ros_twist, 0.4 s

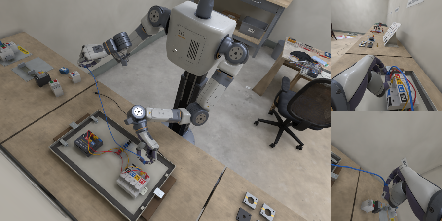R 500 -335 304, 34 -49 -80, 86 -18 47, 0, tips 18 36 106, 19 56 108, 7 45 62, -10 43 56, -22 42 51. L 626 159 132, 68 28 -68, 24 -96 -15, 0, tips 19 -36 106, 19 -56 108, 7 -45 62, -10 -43 56, -22 -41 51. Base. Camera 938 361 942, -58 -29 -76, -58 80 14

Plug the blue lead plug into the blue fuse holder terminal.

right_twist: {linear: {x: 0.006, y: -0.025, z: 0.039}, angular: {x: 0.01, y: -0.05, z: -0.03}}
right_gripper: {position: 0.000}
right_thumb: {thumb_x: 0.000, thumb_y: 0.000, thumb_z: 0.000}
right_index: {index_x: 0.000, index_y: 0.000, index_z: 0.000}
right_middle: {middle_x: 0.000, middle_y: 0.000, middle_z: 0.000}
right_ring: {ring_x: 0.000, ring_y: 0.000, ring_z: 0.000}
right_little: {little_x: 0.000, little_y: 0.000, little_z: 0.000}
left_twist: {linear: {x: 0.048, y: -0.033, z: -0.063}, angular: {x: -0.11, y: -0.18, z: 0.17}}
left_gripper: {position: 0.000}
left_thumb: {thumb_x: 0.000, thumb_y: 0.000, thumb_z: 0.000}
left_index: {index_x: 0.000, index_y: 0.000, index_z: 0.000}
left_middle: {middle_x: 0.000, middle_y: 0.000, middle_z: 0.000}
left_ring: {ring_x: 0.000, ring_y: 0.000, ring_z: 0.000}
left_little: {little_x: 0.000, little_y: 0.000, little_z: 0.000}
cmd_vel: {linear: {x: 0.000, y: 0.000}, angular: {z: 0.000}}
